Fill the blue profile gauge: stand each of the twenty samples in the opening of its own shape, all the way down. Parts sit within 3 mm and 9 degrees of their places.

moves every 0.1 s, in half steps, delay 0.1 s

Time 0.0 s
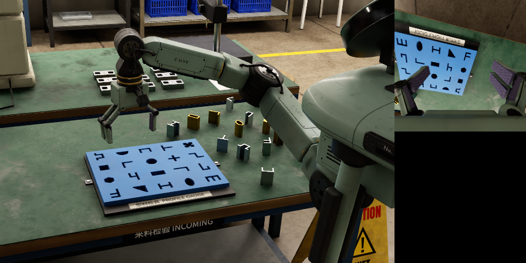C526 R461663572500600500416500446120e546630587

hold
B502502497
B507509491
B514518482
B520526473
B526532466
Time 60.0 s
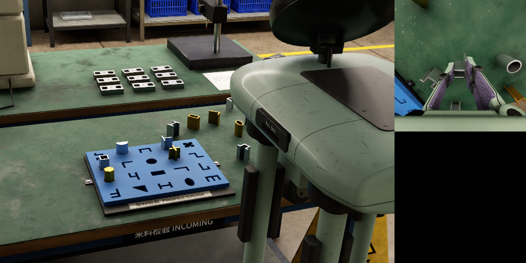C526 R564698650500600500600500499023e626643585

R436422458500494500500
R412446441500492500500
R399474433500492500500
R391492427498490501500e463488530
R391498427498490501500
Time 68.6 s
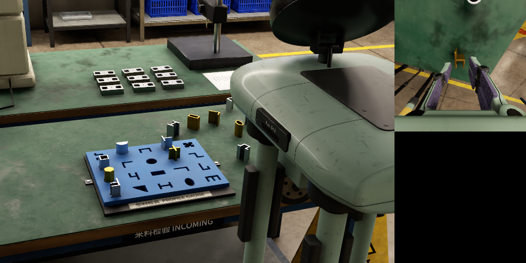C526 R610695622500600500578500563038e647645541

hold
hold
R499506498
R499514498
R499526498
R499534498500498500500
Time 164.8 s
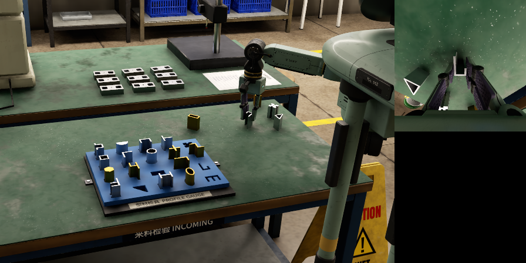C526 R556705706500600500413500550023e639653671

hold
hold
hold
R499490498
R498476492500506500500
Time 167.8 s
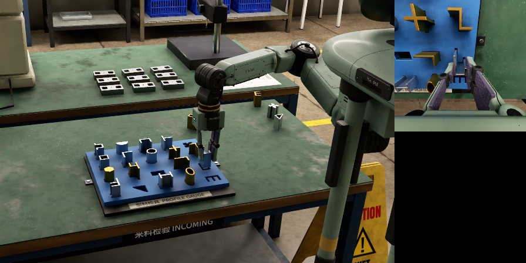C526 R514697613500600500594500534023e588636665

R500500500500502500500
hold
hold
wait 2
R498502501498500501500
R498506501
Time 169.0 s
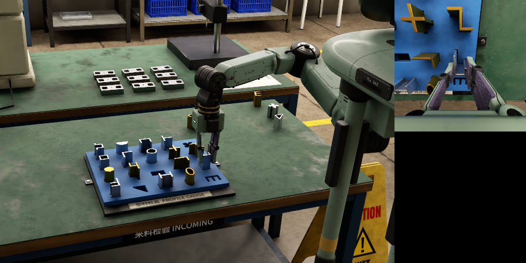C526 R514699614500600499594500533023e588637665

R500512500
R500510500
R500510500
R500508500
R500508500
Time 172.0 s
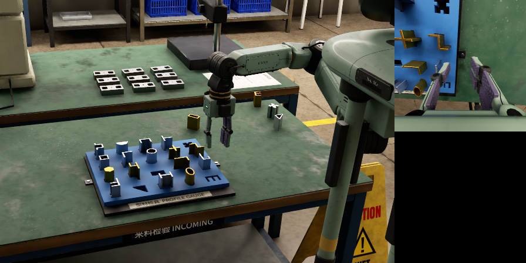C526 R524693631499600499591501542044e603636669

R568500611502482499500e598528511
R569500615502482499500
R569500615502482499500
R570500617502482499500
R569502613502482499500
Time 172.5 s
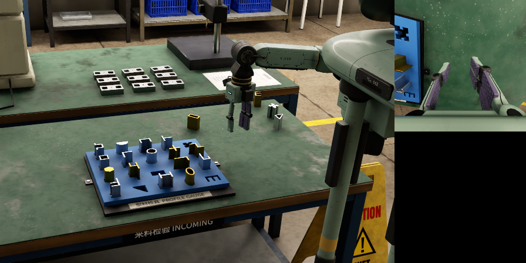C526 R542693661499600499583501556044e630643671

R567502614500482500500
R569500618502480499500
R570500617502480499500
R570500617502482499500
R568500616502482499500
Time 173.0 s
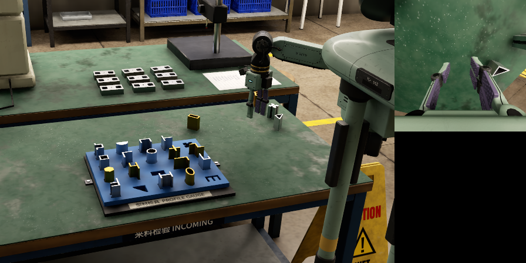C526 R560693691499600499572501569044e646647668

R566500612502482499500
R566502612502482499500
R562502605502482499500
R549502583502486499500
R532504558502490499500
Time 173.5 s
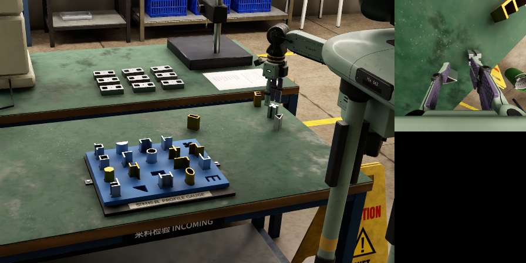C526 R578693719500600499560501580044e650648667

R513510529
R503516510
R498512501
hold
hold
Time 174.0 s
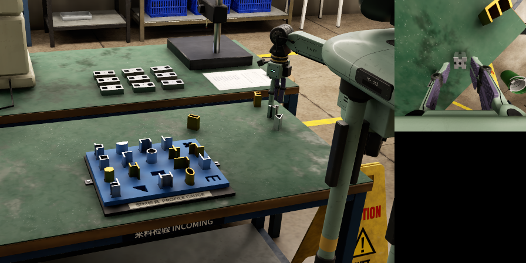C526 R581696725500600499558500582044e649650668

hold
hold
R498506501e501510502
R498514501
R498524501
R498530501
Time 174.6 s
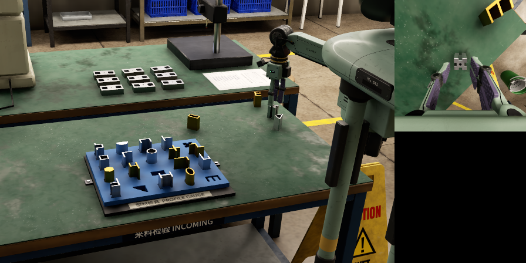C526 R580697725500600500558500582044e649651668

R500532500
R500528500500500500492
R500518500
R500512500
R500506500
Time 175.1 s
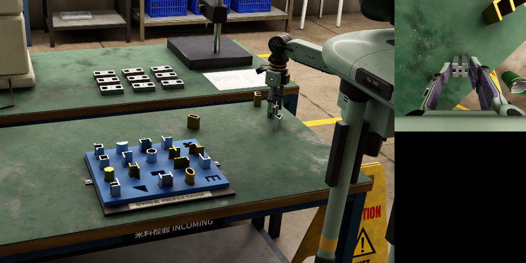C526 R580704725500600500558500582037e649654668

hold
R500500500500500500483
hold
hold
hold
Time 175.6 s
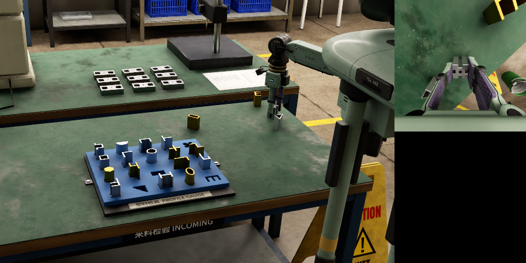C526 R580705725500600500558500582030e649655668

hold
hold
hold
hold
R496490497
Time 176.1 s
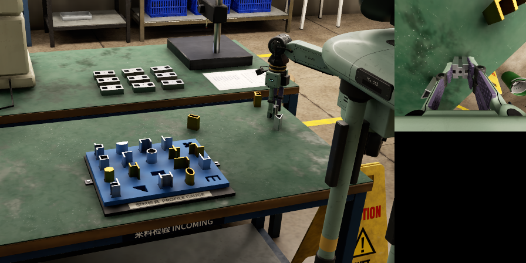C526 R580705725500600500558500581029e649655668

R492476493
R475448477500506500500
R457424459500510500500
R433414438500514500500e473436500
R416424422500518500500e463430498
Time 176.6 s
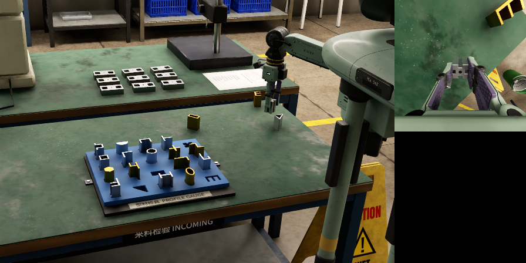C526 R575695721500600500561500579029e647650668

R407450415500520500500
R407476413498522501500
R403492410498522501500
R404498412500520500500
R402500408500520500500
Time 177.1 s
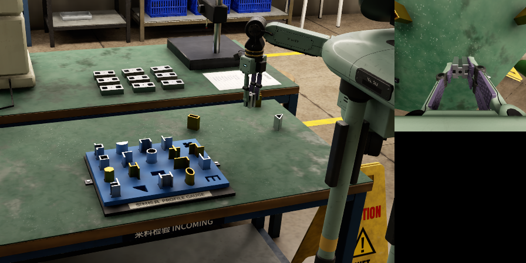C526 R552684699500600500574500567029e636638669

R403500410498522501500
R404498412498522501500
R406500411500522500500
R406500411501522502500
R407504413501522502500e410506494
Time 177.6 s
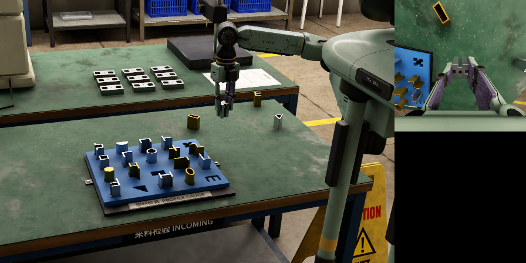C526 R526684675501600500586499551029e615634670

R407520415498520501500e406518492
R413540421498518501500e411522489
R433554438501514502500e432524490
R455558456501510502500
R478544480
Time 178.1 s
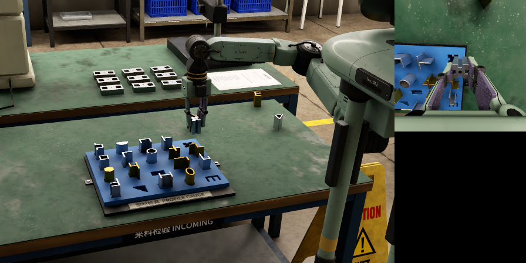C526 R504691654501600500593499536029e593637667

R492526493
hold
R500502500500502500500
hold
hold
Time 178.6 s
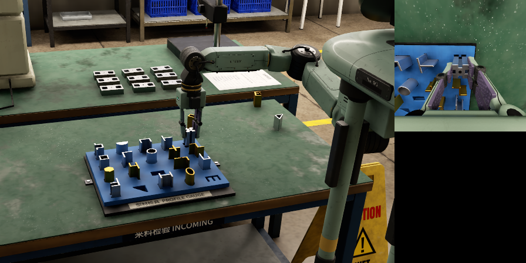C526 R501697651500600500594500534029e590640667

hold
R501500502
R499502503
R499504503
R498506501498500501500
R498506501
R500508500
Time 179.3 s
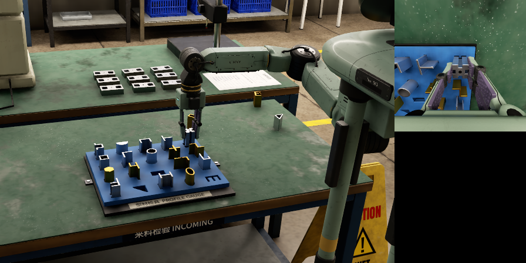C526 R501698651500600500594500533029e590641667

R500510500
R500510500
R500510500
R500510500
R500510500
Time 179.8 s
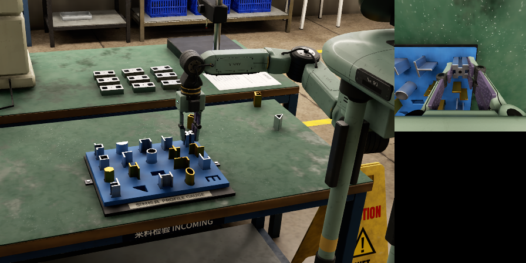C526 R500701651500600499594501533029e590642667

R500508500
R500506500
hold
hold
R500502500500500500510
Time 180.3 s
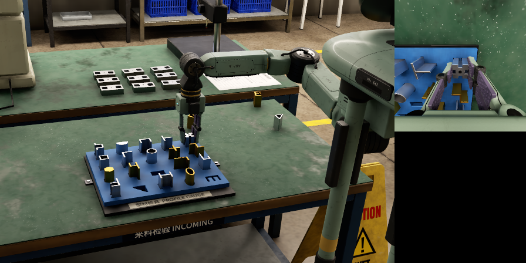C526 R500702651500600499594501533029e590643667

R500502500500500500509
hold
hold
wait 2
R500488500
R500474500
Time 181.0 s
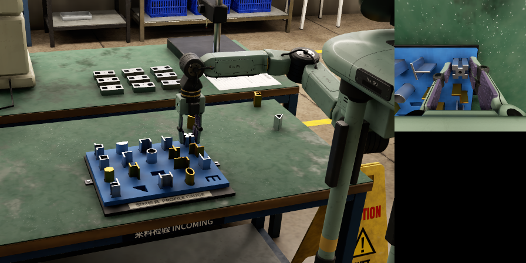C526 R500703651500600499594501533038e590643667

R501458506500496500500
R502452517500490500496
R506464546500478500500
R508484577500462500500
R510498605500448500500
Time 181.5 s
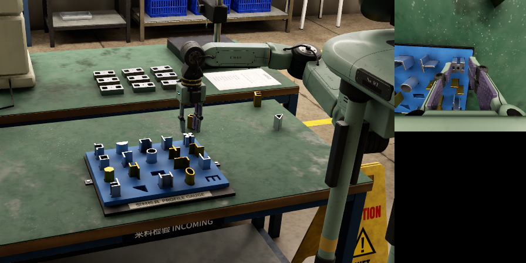C526 R501693656500600500591501541034e591639667

R511500620502440499500
R514500625502438499500
R514502616502440499500
R510504591503454501500
R505506563503468501500
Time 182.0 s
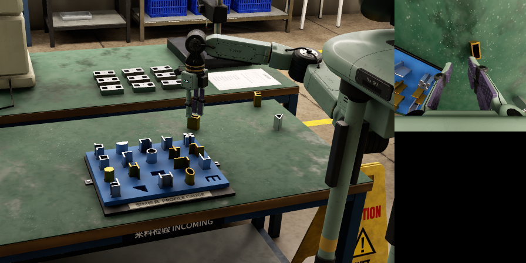C526 R504693685500600499560500580034e592643668

R500510531503482501500
R499514512
R501512502
R500506500500500500500
hold
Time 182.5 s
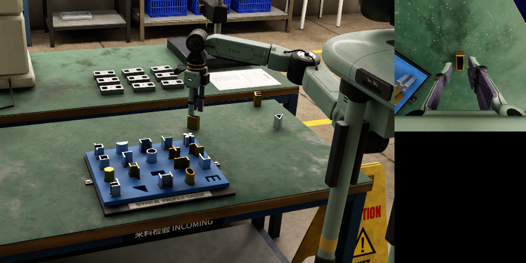C526 R505695694500600500546500589034e591645668

hold
hold
R500504500
R498512501
R498524501
R497532499
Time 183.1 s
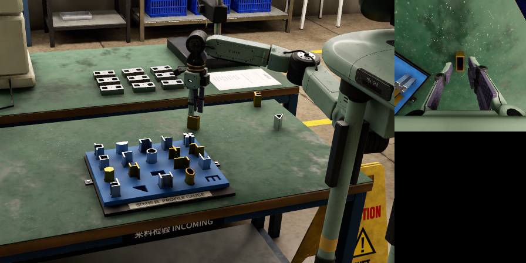C526 R505697694500600500546500589034e591645668

R500534500
R500530500500500500492
R500520500
R499510498
R500504500
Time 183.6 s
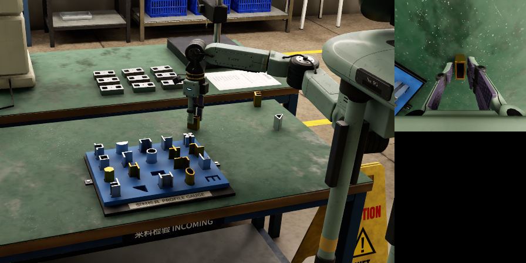C526 R504704694500600500546500589027e591649669

R500502500
R500500500500500500483
R500500500
hold
R500502500
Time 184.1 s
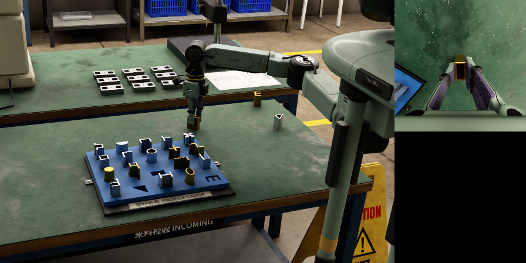C526 R504705694500600500546500589020e591649669

hold
hold
hold
hold
R500490496
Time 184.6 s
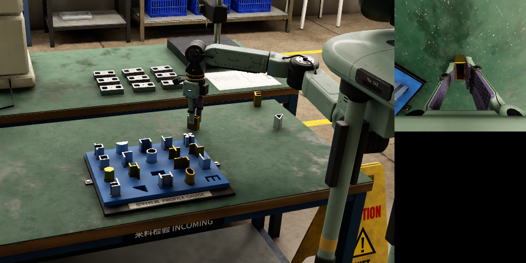C526 R504705694500600500546500589019e591649669

R496474488500496500500
R490446467500490500500
R481422440500484500500
R472414409500476500500
R467422387500470500500
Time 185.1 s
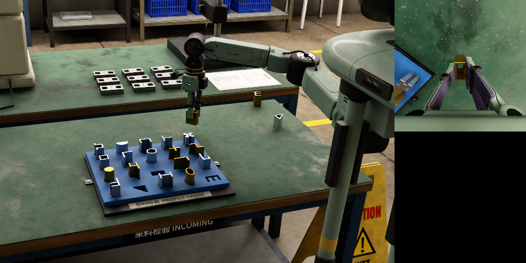C526 R502695687500600500540500592019e590644668

R463450373500468500500
R461476370499468498500
R461494370497466499500
R463500373498466501500
R464500372498466501500
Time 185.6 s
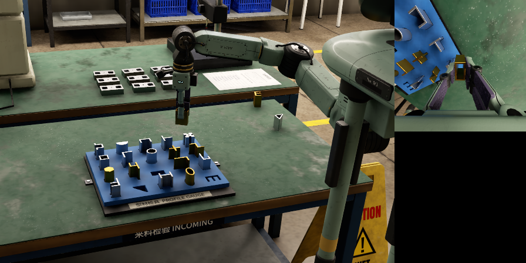C526 R493683655500600500513499599019e582637663

R462500371500466500500
R462500371500468500500e437506465
R464504375500468500500
R466520385498470501500
R470538396498472501500
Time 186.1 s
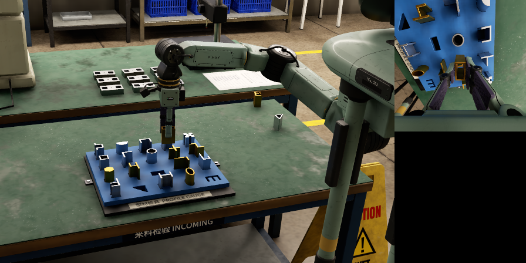C526 R483684621500600501482499598019e566637654

R476554422498480501500
R485558452500488500500
R495546480
R500526496498498501500
R501510502
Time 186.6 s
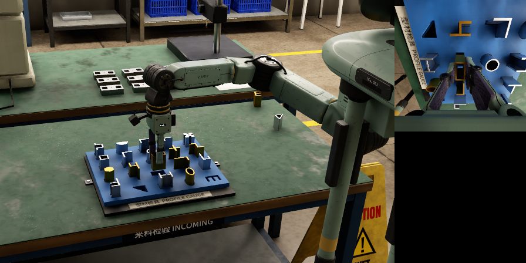C526 R478696604500600501467499594019e557643647

hold
hold
R500500500
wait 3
R500502500
R499504498501500497500
R499506498
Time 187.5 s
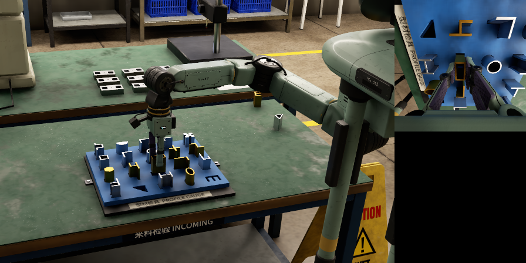C526 R478697604500600500467500594019e557644648

R498506501
R500508500
R500510500
R500510500
R500510500
